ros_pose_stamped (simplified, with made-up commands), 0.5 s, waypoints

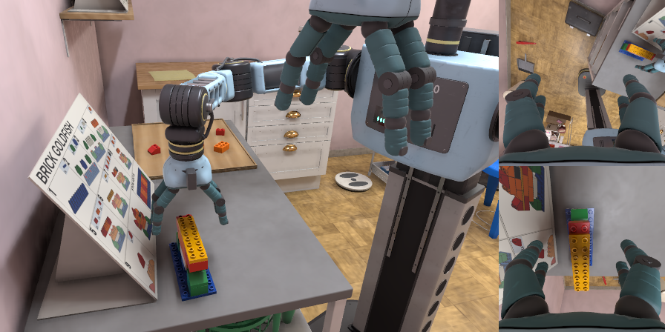R 561 -147 108, 0 0 -100, -94 34 0, 109, tips 19 -63 131, 19 63 131, -19 63 131, -19 -63 131. L 559 165 406, 0 0 -100, 0 -100 0, 112, tips 19 66 131, 19 -66 131, -19 -66 131, -19 66 131. Base. Camera 837 367 511, -56 -69 -45, -79 61 4
right_pose: {position: {x: 0.5610, y: -0.1469, z: 0.1083}, orientation: {x: 0.574, y: -0.819, z: 0.001, w: 0.002}}
right_gripper: {position: 0.1093}
right_thumb: {thumb_x: 0.0187, thumb_y: -0.0627, thumb_z: 0.1312}
right_index: {index_x: 0.0186, index_y: 0.0627, index_z: 0.1312}
right_middle: {middle_x: -0.0186, middle_y: 0.0627, middle_z: 0.1313}
right_ring: {ring_x: -0.0186, ring_y: -0.0627, ring_z: 0.1309}
left_pose: {position: {x: 0.5593, y: 0.1647, z: 0.4059}, orientation: {x: -1.000, y: 0.000, z: 0.001, w: 0.000}}
left_gripper: {position: 0.1117}
left_thumb: {thumb_x: 0.0186, thumb_y: 0.0661, thumb_z: 0.1310}
left_index: {index_x: 0.0186, index_y: -0.0661, index_z: 0.1310}
left_middle: {middle_x: -0.0186, middle_y: -0.0661, middle_z: 0.1310}
left_ring: {ring_x: -0.0186, ring_y: 0.0661, ring_z: 0.1310}
base: {forward: 0.0000, left: 0.0000, turn_left: 0.000}

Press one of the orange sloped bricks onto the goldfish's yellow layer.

right_pose: {position: {x: 0.5528, y: -0.1620, z: 0.1146}, orientation: {x: 0.578, y: -0.816, z: -0.004, w: -0.002}}
right_gripper: {position: 0.0922}
right_thumb: {thumb_x: 0.0187, thumb_y: -0.0538, thumb_z: 0.1310}
right_index: {index_x: 0.0186, index_y: 0.0542, index_z: 0.1313}
right_middle: {middle_x: -0.0186, middle_y: 0.0535, middle_z: 0.1312}
right_ring: {ring_x: -0.0186, ring_y: -0.0534, ring_z: 0.1310}
left_pose: {position: {x: 0.5593, y: 0.1646, z: 0.4060}, orientation: {x: -1.000, y: 0.000, z: 0.001, w: 0.000}}
base: {forward: -0.0001, left: 0.0000, turn_left: 0.000}
